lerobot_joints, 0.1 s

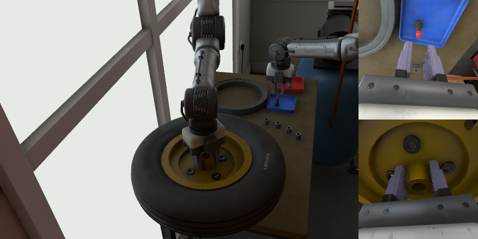R joints 29 -6 -11 60 0 -90 -33, 562 -121 216, 0 0 -100, -71 71 0, 38. L joints 12 13 -114 94 6 -77 113, -15 6 91, -1 0 -100, 0 100 0, 22. Torso joints 657. Camera 1198 94 837, -74 -32 -59, -33 94 -10
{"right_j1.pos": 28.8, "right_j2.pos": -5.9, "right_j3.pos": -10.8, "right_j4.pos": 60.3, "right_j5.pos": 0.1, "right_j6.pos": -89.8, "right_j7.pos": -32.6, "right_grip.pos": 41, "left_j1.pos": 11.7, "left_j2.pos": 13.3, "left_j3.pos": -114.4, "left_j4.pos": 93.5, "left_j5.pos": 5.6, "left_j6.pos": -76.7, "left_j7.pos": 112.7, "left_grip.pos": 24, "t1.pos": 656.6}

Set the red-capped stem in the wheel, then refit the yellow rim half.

{"right_j1.pos": 28.9, "right_j2.pos": -5.8, "right_j3.pos": -10.8, "right_j4.pos": 60.8, "right_j5.pos": 0.1, "right_j6.pos": -90.3, "right_j7.pos": -32.6, "right_grip.pos": 1, "left_j1.pos": 11.7, "left_j2.pos": 13.4, "left_j3.pos": -114.3, "left_j4.pos": 93.5, "left_j5.pos": 5.5, "left_j6.pos": -76.6, "left_j7.pos": 112.7, "left_grip.pos": 24, "t1.pos": 657.1}
